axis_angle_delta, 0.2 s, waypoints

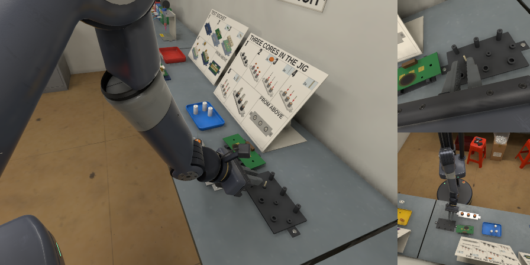R 625 2 66, 79 -25 -55, -30 -95 0, 14. Base. Camera 288 -197 516, 46 62 -64, 82 -57 3

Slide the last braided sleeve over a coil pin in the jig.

position: 0.8 -0.3 -1.0; rotation: 0.57 -0.31 -0.76 0.1
base: 0.0 0.0 0.0
